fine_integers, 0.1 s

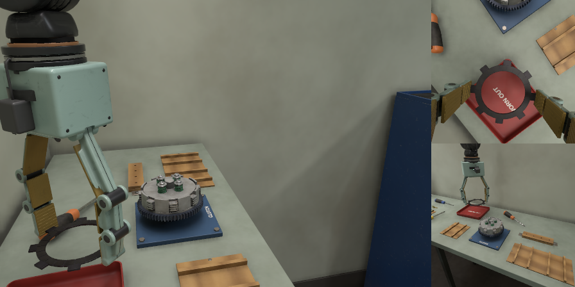R 792 233 116, 0 -1 -100, -100 6 0, 127. Base. Camera 429 524 395, 42 -85 -32, -90 -44 0
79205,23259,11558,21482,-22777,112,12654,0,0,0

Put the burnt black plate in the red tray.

78445,27337,8458,20848,-23503,18,11698,-1,-3,1
